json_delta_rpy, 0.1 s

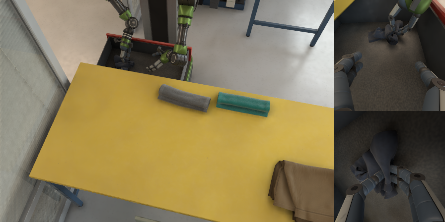R 279 -143 676, 37 -7 -93, -91 16 -38, 6, tips 0 -17 147, 12 7 148, -12 6 148. L 301 47 733, 9 -82 -57, -99 -1 -14, 109, tips 0 64 146, 12 -63 146, -12 -63 146. Base. Camera 1441 471 2328, -45 -14 -88, -23 97 -3

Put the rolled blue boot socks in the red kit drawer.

{"right": {"position": {"x": -3.8, "y": 0.6, "z": 0.6}, "rotation": {"roll": 0.3, "pitch": 1.3, "yaw": -0.9}, "grip": 0.00}}
